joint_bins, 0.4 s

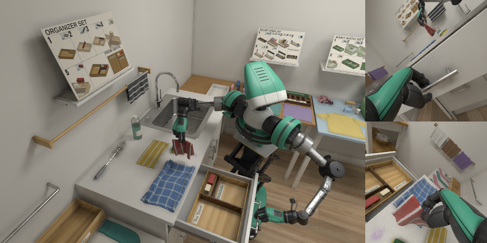R joints 84 46 -45 100 80 -89 7, 538 -160 335, -1 0 -100, 77 64 -1, 0, tips 17 41 123, 24 57 125, 6 56 125, -10 43 56, -22 42 51. L joints -32 57 20 101 140 -51 -98, 391 341 29, 35 -45 -82, -50 65 -57, 8, tips 15 -35 124, 23 -58 125, 6 -58 125, -10 -40 66, -21 -39 60. Torso joints 229. Base. Camera 1133 580 1164, -50 -63 -59, -79 62 1

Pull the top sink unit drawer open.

128 128 128 128 128 128 128 0 128 128 128 128 128 128 128 128 128 128 128 128 128 128 128 123 126 135 124 129 120 126 14 128 128 128 129 128 129 129 129 128 128 128 128 128 128 128 128 128 128 128
